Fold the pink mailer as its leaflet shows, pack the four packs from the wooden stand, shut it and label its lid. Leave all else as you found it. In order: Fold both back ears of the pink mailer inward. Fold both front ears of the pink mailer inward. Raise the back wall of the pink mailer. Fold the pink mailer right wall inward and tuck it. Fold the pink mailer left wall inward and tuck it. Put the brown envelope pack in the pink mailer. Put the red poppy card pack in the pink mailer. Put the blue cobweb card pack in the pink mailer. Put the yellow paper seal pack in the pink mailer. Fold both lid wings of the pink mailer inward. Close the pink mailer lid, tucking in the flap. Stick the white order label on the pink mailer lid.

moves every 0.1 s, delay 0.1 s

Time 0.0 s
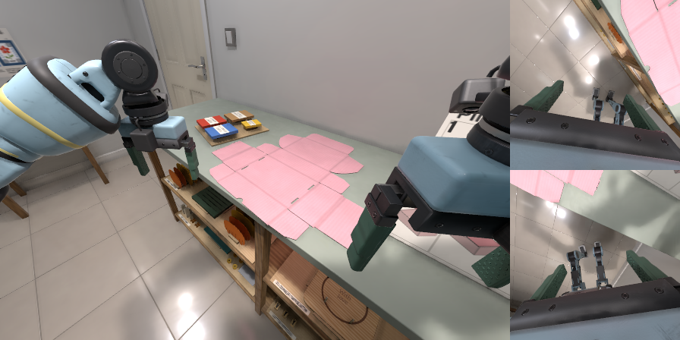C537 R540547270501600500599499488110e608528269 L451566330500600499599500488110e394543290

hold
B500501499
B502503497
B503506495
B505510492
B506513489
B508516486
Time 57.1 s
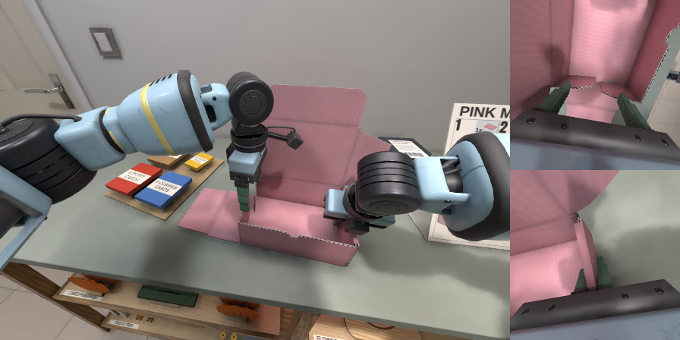C537 R551593318510592538597500476010e614527265 L497577327501600500473501404087e425535301

R498513502 L494494500499496500497
R498510502 L488479500499490500483
R498506502 L480482501500480500500
R499504502502500500500 L474497501500471500485e475497495
R499503502 L470508501500466500500e471501494
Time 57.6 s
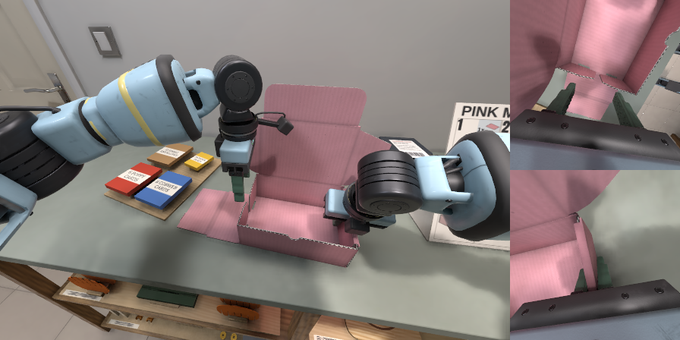C537 R550593317509592538597500476010e614526265 L491571326501600500495500400063e422533300

R500503501 L469510501500466500486e471502493
R502503496 L469511500500466500500
R504503490e505499495 L469510500499467500486
R505503486e507498493 L469510500499466500500
R505504485e507498493 L469510500500466500485
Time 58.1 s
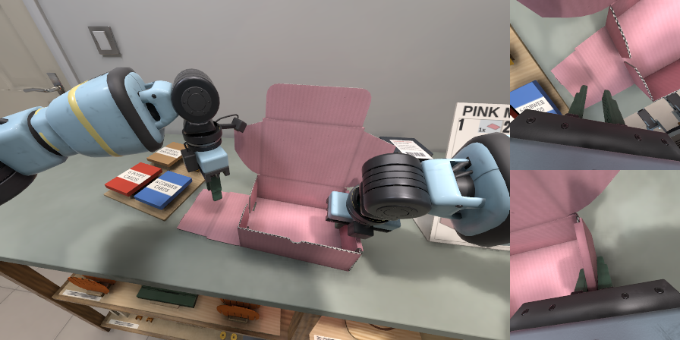C537 R551592314509592538597500476009e615526263 L474576326501600500555500417029e406534295

R505504485e507499493 L469511500500466500500
R505505486501500499507e507502494 L469511500499466500486
R504508491 L469511500499467500500
R502510496 L471510500500469500500
R502511498 L482506500500480500500
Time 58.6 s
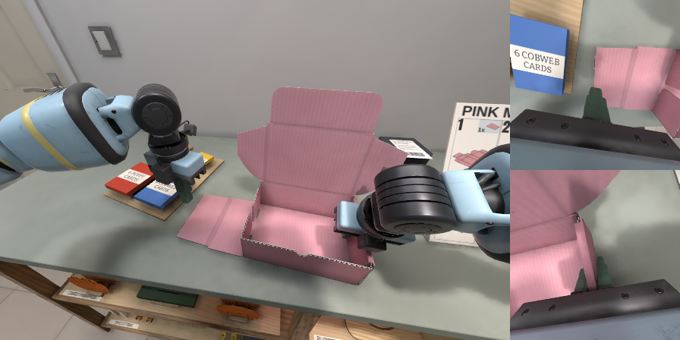C537 R553593309509592538597500476009e618525260 L457582325500600500594500466000e392537289

hold
hold
L501501501
hold
hold
hold
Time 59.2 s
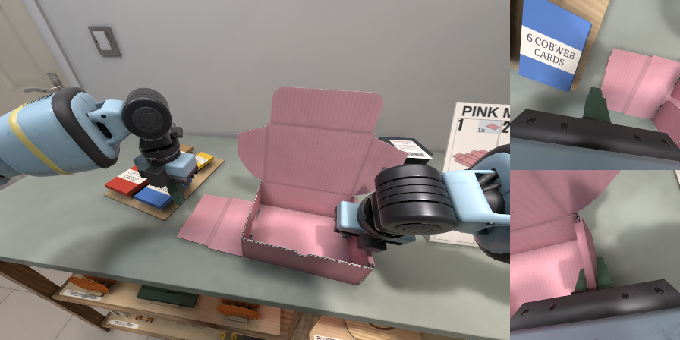C537 R553593309509592538597500476009e618526260 L454583325500600500597500477000e388538287

hold
hold
L500499500
hold
L501500500
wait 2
L500519505
L500535508500501500500e502512502
L500531506500501501500
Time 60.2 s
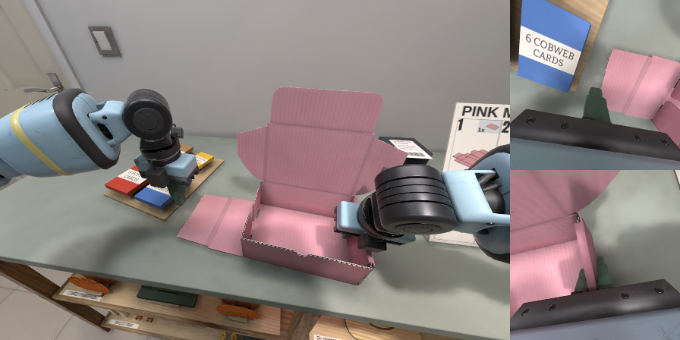C537 R553593309509592538597500476009e618526260 L454586326500600500597500477000e389540287

L501515503501500502500
L502508501501500502500
L502507500501500502500
L504505499
L507503499
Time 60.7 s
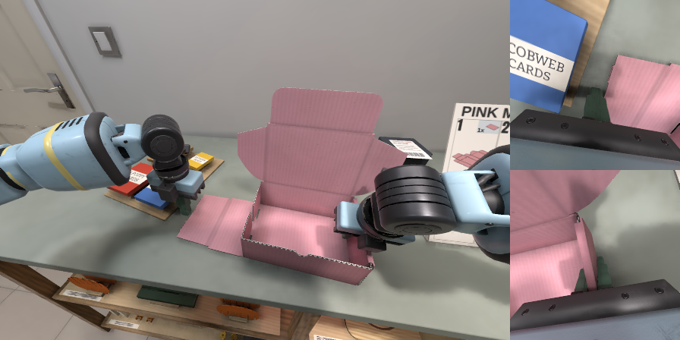C537 R553593309509592538597500476009e618526260 L454596328497600501597503476000e390543288

L510503498
L511502497
L508499498
L506494499
L507487498
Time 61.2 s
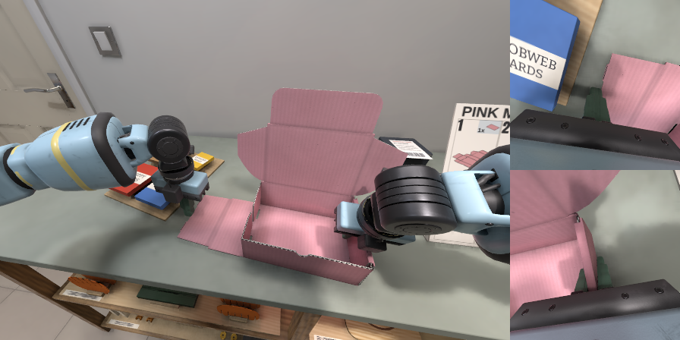C537 R553593309509592538597500476009e619526260 L457596327496600501597504477000e392543289

L508483498
L511481497
L513479497
L516480496
L517483496
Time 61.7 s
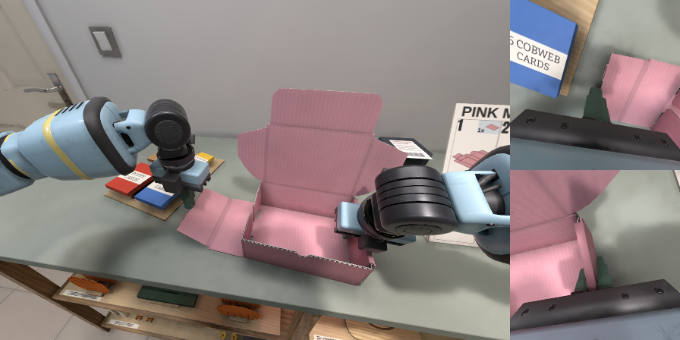C537 R553593309509592538597500476009e619526260 L459587326496600501597504476000e394539290

R501511499 L513491497
L508498498
hold
hold
L490504503498500494500e485503492
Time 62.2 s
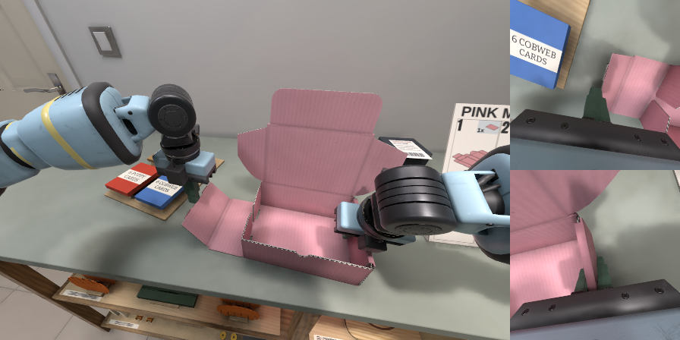C537 R553593309509592538597500476009e619526260 L463581325496600501597504476000e397537292

L478508506496500488500e470509483
L476519507496500485500e467518480
L483530505496500484500e472522481
L494530503496500486500
L503521501497500488500
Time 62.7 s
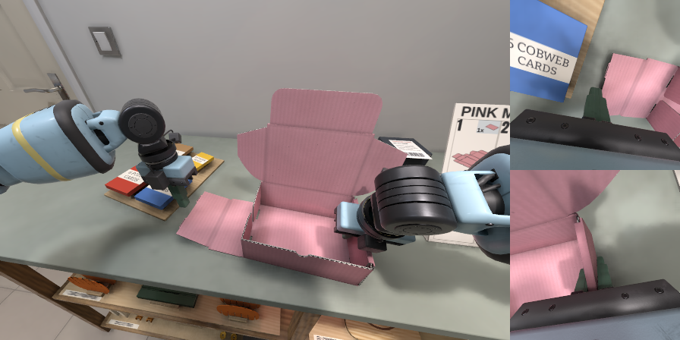C537 R553593309509592538597500476009e618526260 L454589327516599496596483477000e384544284

L511510498497500487500
L515500496497500487514
L516486496497500487500
L514474497497500487536
R500511499502499500500 L521470495496501486500
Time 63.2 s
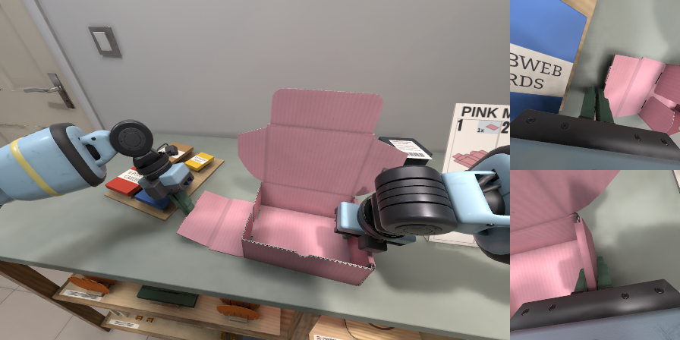C537 R554593309510592538597500476009e619526260 L458592327539592491589460479012e381549281

L522469495497501488531
L525470495497500490500
L531473495498500491528e509493508
L538480497502500493500
L542486498506500495500
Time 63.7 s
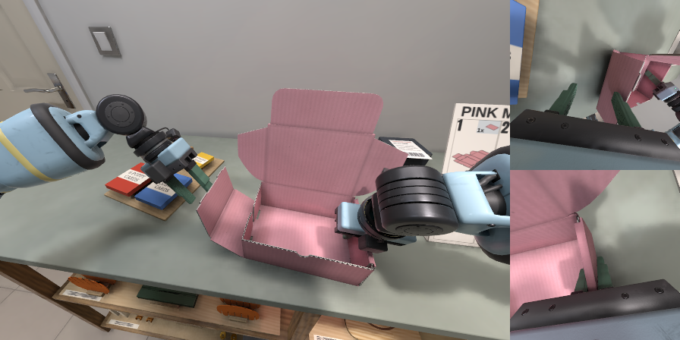C537 R553593309509592538597500476009e619526260 L471576324558581486578441480072e383548283

L547494499510500496500
L550501500513500497500
L547510501514499498500e523499514
L540516501514499501492
L528515499512498505500
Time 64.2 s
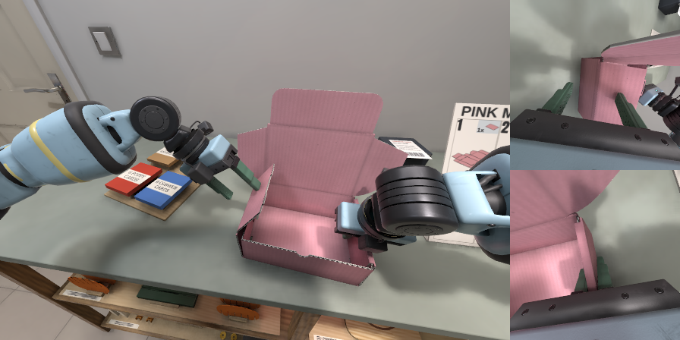C537 R553593309509592538597500476009e618526260 L495573323563577501574440469078e393547290

L519511496510496508493
L515508494509496509500
L512508494508496509500
L507505496505497506500
L504504498
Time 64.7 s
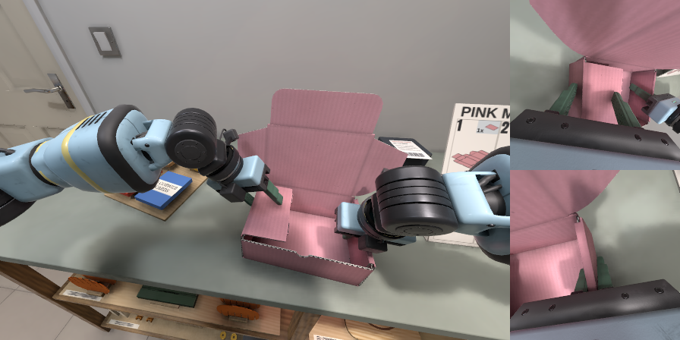C537 R553593309509592538597500476009e619526260 L506578321552583519582457463065e403543295

hold
hold
L503506500502498506494
L502508502505495513488
L503508503507493515500
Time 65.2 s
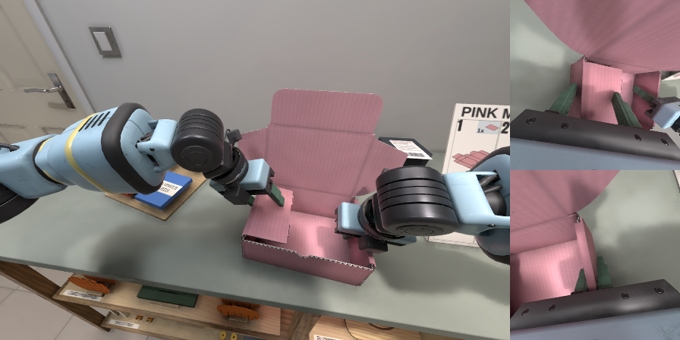C537 R554593309509592538597500476009e619526260 L506579321547585524586463464061e406541296

L503509503507493515486e528484507
L500513503505494513500e523488505
L500516501502496510490
L497519501501497508490
L498518500500498506490
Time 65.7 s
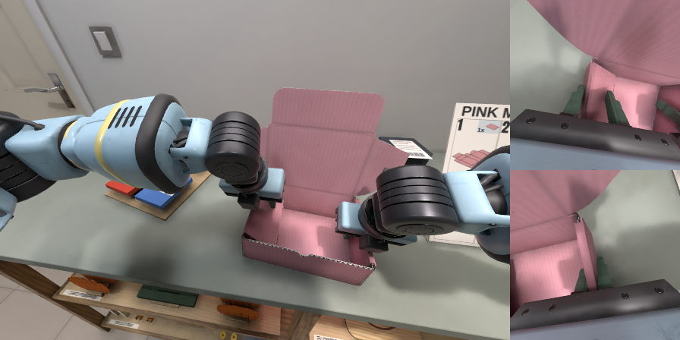C537 R554593309510592538597500475009e619526260 L504581323520590538596491473037e417532299

L496514500500498505481
L496510501500498504490
L499508500499499501491
L497505501499500500491
L499503500499501499492
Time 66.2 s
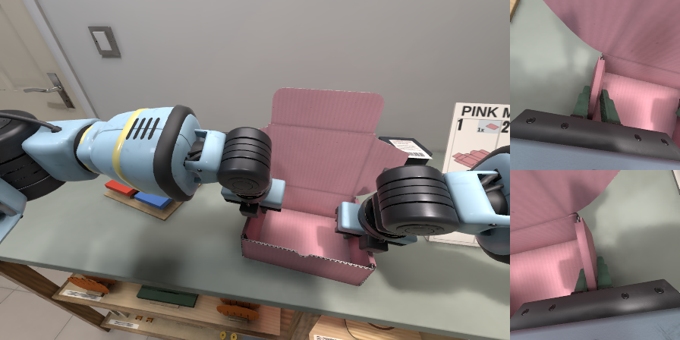C537 R553593309509592538597500475009e619526260 L501586323509591541597501476016e419532299

L501503500499500500494
L501502500499500500495
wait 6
L501503500
L501509500
L501516500
L501524500
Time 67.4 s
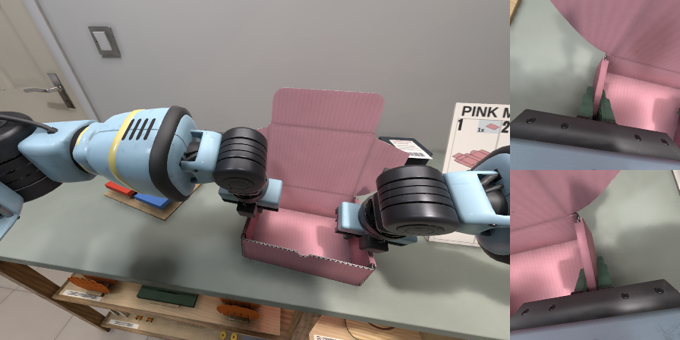C537 R554593309509592538597500475009e619526260 L501586323510591540597500476009e418533299

L501530500498500500507
L501533500
L502528501e502510501
L502521501e502506501
L502521501e500509501
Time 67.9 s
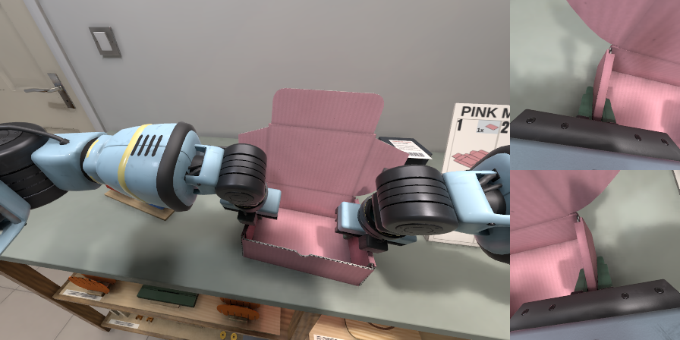C537 R554594309509592537597500476009e619526261 L501593324510591540597500476010e419537300

L501521501e500512501
hold
hold
hold
R500507502502500499490 L502512502501500499490
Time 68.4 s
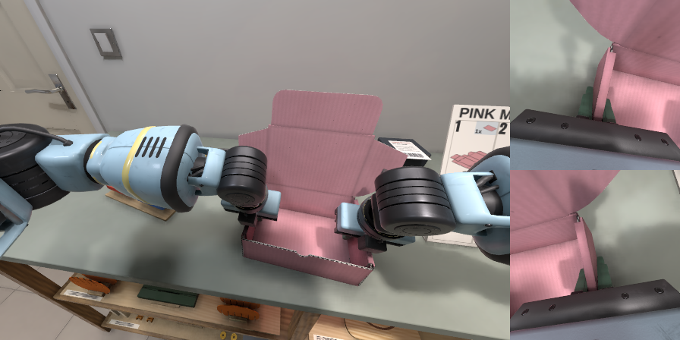C537 R554594309509592537597500476009e619526261 L501594324510592539597500476010e419537300

R500503503502500499517 L502506502501500499516
R500499504 L502501501
R500492502502500500500 L501494500
R499474496 L499476495501499500500
R497455488 L497456489
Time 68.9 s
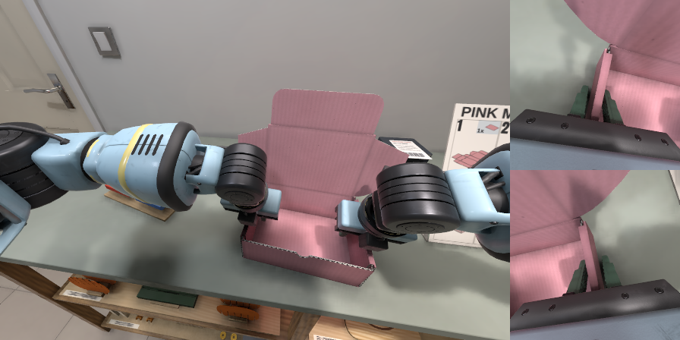C537 R553591309509592538597500476026e618525260 L501591322511592539597499476026e418536299

R496448485e501473487 L495448486e496469493
R500452485500500500493e505480485 L492454488499500501526
R519464480501498503500e523502471 L478471495495500502500
R540476475502497506493e542522452 L461489503491500502540
R551483472502497507500 L453498507489500503535
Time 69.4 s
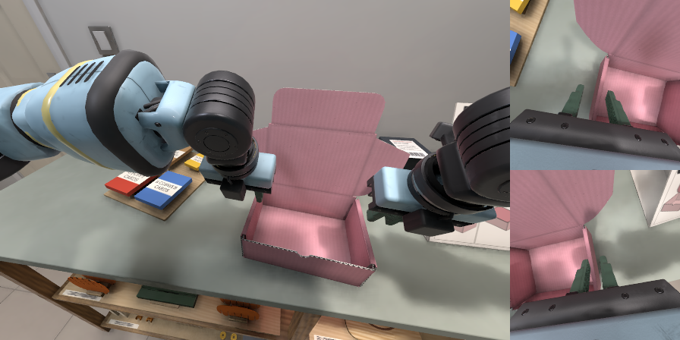C537 R558566299506591541597504478013e623517250 L493569318509593535597500476048e414524296

R551483472502497507495 L452499508489500503540
R550482471502496507500 L454499509489500503531
R550483471502496507494 L455499513490500503526
R551483471502497507500 L457500523493501502500
R548484474502497507500 L458501533497502501500e480505489
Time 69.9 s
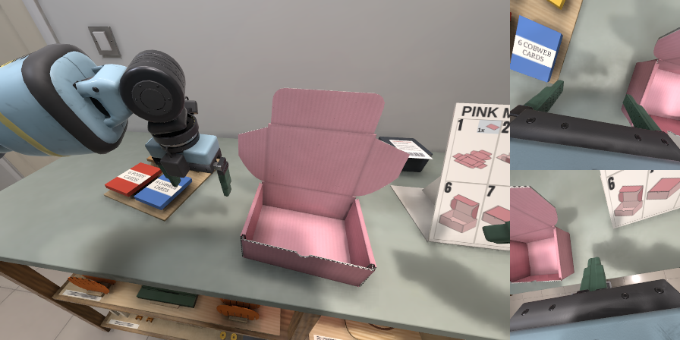C537 R585557284490589544597518485000e642533214 L468568324505598517597499475110e395528289

R530490484501498504500 L460503545501503500500e484506491
R511497494 L462503554504503499500e492505496
L463505560505504499500
L464505561505504499500
L465505560505504499500
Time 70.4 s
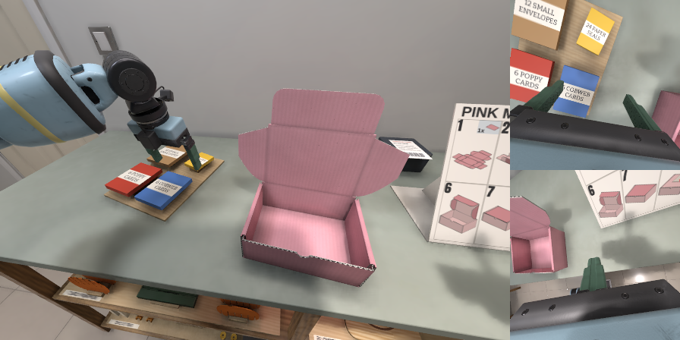C537 R595553279485588546596523487000e644541198 L447570350508598519595499469110e389531286

L467504559505504499500
L470504554505503499500
L474503548505503499500
L477503542505503499500
L481503535
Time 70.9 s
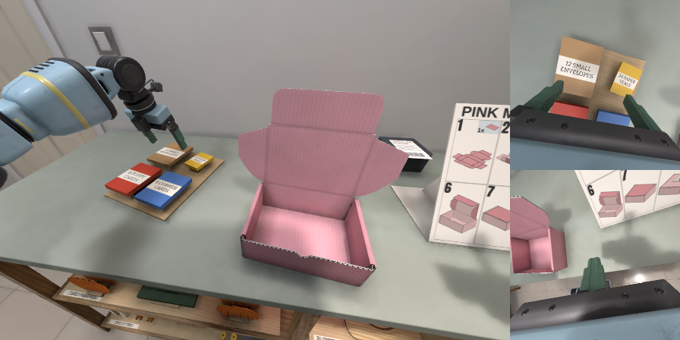C537 R595553279485588545596523487000e644540198 L429573378512596525593499463110e398534292

L487504525503501500500
L495505513
L500504504
L501502501
hold
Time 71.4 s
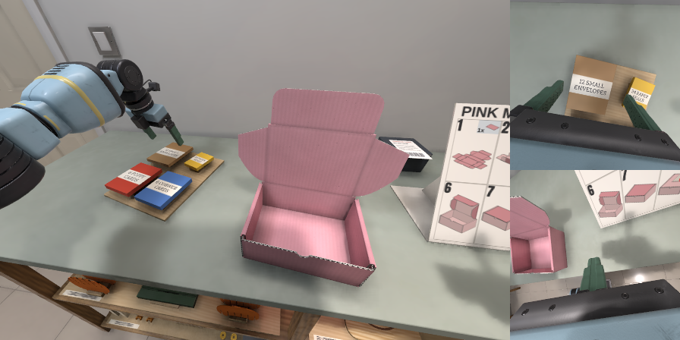C537 R595553279485588545596523487000e644540198 L425575387513595528592499461110e408535296

hold
L498520501e495508499
L496536501e492515499
L496532501
L499515500
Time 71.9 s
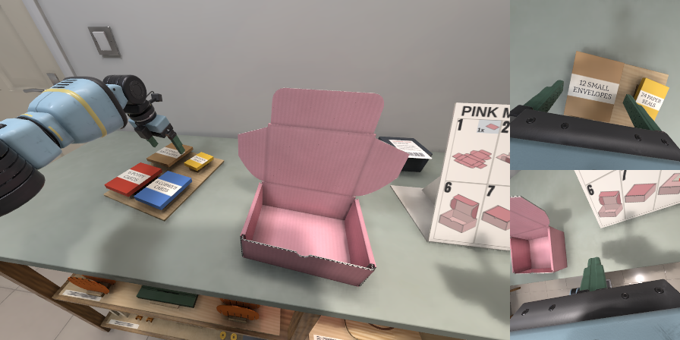C537 R595553279485588545596523487000e644540198 L423585387512595528592500461110e406538296

L501508499
L500506500
L500504501
hold
L500500500
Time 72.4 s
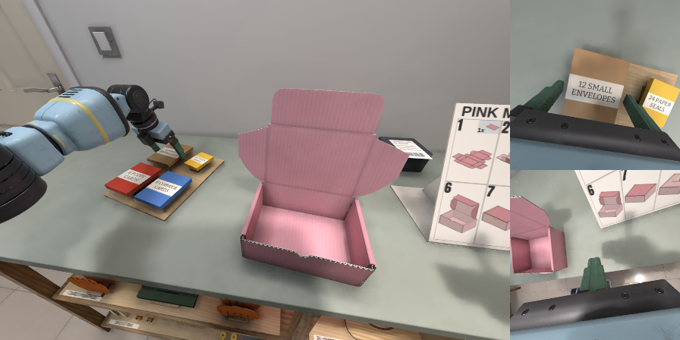C537 R595553279485588545596523487000e644540198 L424588387512595528592500461110e405541296

L500500499500500500493
hold
L500500500500500500493
L500500500500500500492
L500500500
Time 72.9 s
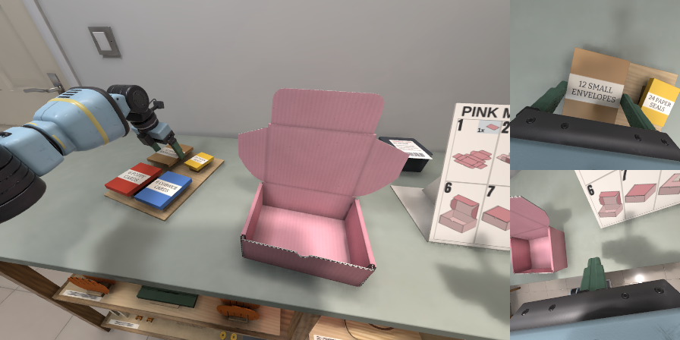C537 R595553279485588545596523487000e644540198 L424588387512595528592500461096e405541296

L500500500500500500493
hold
hold
hold
L500475500500500500493
L501452497500501500500
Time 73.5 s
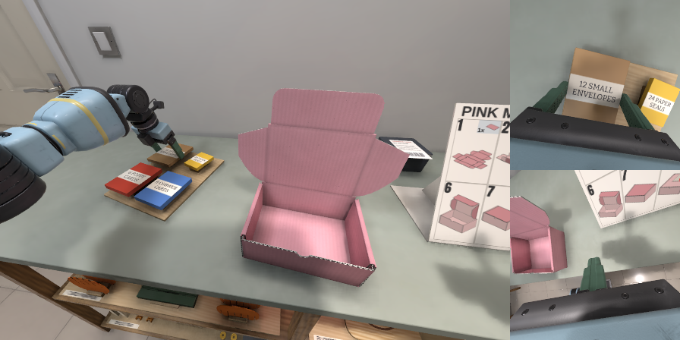C537 R595553279485588545596523487000e644540198 L423588387512595528592500461094e405541296

L508450488500506500500
Re500500501 L517465477500513500500e483484491
L524482466500521500500e472492487
L530494457499527500500
L535499450499531500500
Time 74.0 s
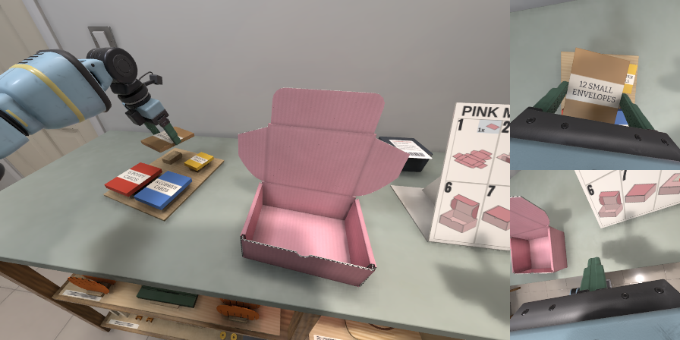C537 R595553279485588545596523487000e644540198 L432568376519595525580500441094e399532292

L538500445499534500500
L539501443499535500500
L539502443499535500500e488502493
L539501443499535500500
L539500442499535500500
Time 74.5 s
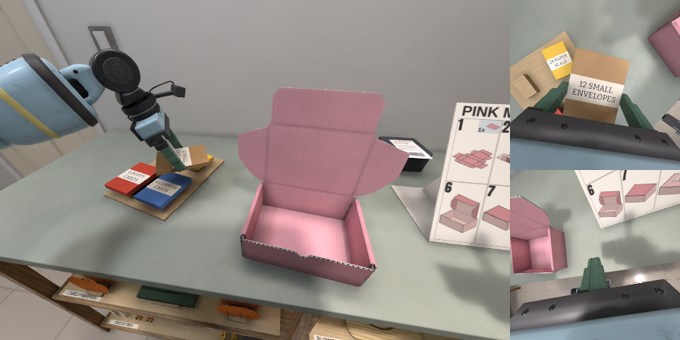C537 R595553279485588545596523487000e644540198 L452568347529595510530500405094e388535286

L541501445499535500500
L543501450499535500500
L550502459499526500500e524498515
L557503468e533494518
L563502477e541495520
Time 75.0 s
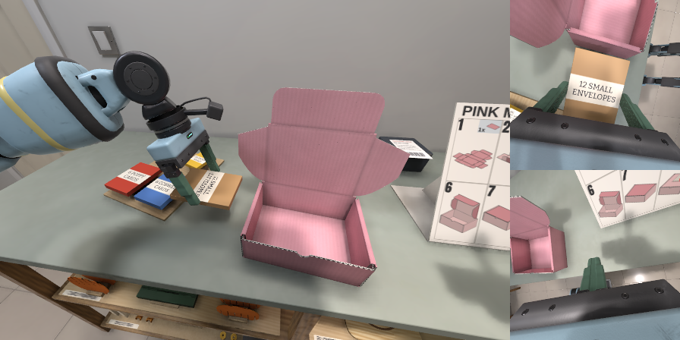C537 R595553279485588545596523487000e644540199 L476568321529595493476500403094e393535289

L566501483e548496520
L567502486e554494518
L567502487e557494514
L561506488e551496509
L550513490
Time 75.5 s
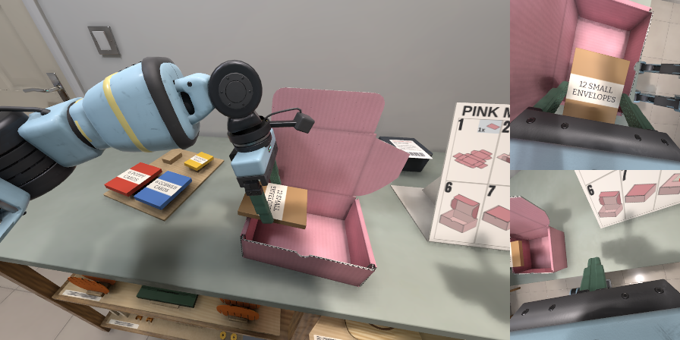C537 R595553279485588545596523487000e644540199 L512569312529595492476499403094e420532299

L531526494
L513538498
L502542500500501499500
L499541501e495519501
L499530501e499513501
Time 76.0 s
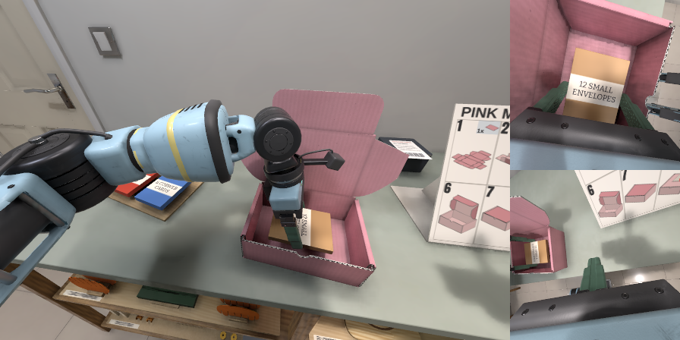C537 R595553279485588545596523487000e644541198 L523587310530595492475499403094e432540301

L500516500
L500509500
L499507500
L499505500
hold
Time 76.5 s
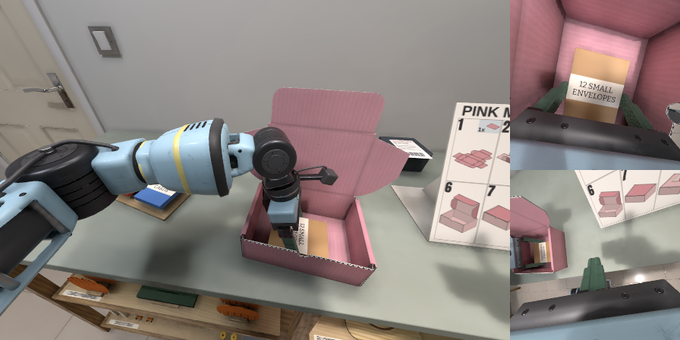C537 R595553279485588545596523487000e644540199 L523593310531595491475499403094e431544301

hold
L500500500500500500500
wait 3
L500500500500500500509
hold
L500500500500500500514
L500500500500500500511
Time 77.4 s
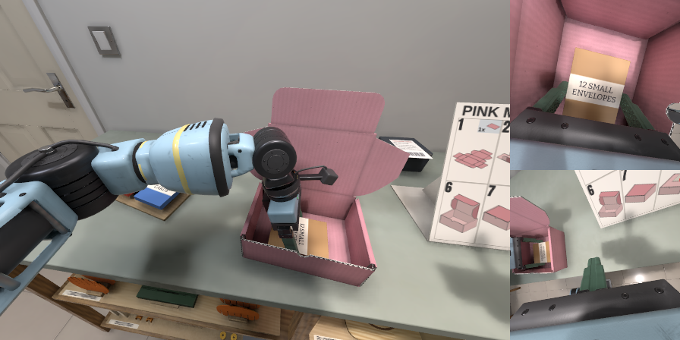C537 R595553279485588545596523487000e644540198 L523593310531595491475499403102e431544301

L500496500
L500474500501500501500
L498450501
L491443501501500502500e496468497
L479452503500499503500e490471497
